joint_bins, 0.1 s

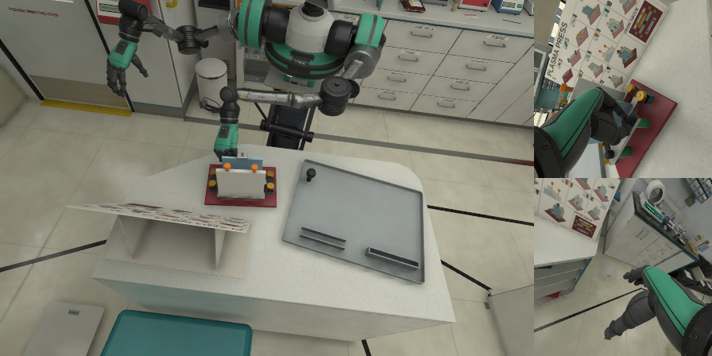R joints 4 60 41 110 60 -98 7, 399 -521 222, -1 0 -100, 98 -20 -1, 96, tips 15 -12 123, 21 106 124, 4 106 125, -13 107 122, -28 104 102. L joints 89 -10 -94 71 44 -92 71, 508 -140 86, 6 30 -95, -100 9 -3, 2, tips 14 -33 123, 16 -57 125, 7 -45 64, -10 -42 57, -21 -42 52. Torso joints 288. Base. Camera 1054 84 868, -55 -9 -83, -27 96 8

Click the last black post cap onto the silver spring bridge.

128 128 127 128 128 128 128 255 128 128 128 128 128 128 128 128 128 128 128 128 128 128 128 124 128 130 127 124 127 126 0 128 128 128 128 128 128 128 128 127 128 127 127 128 128 128 128 128 128 128
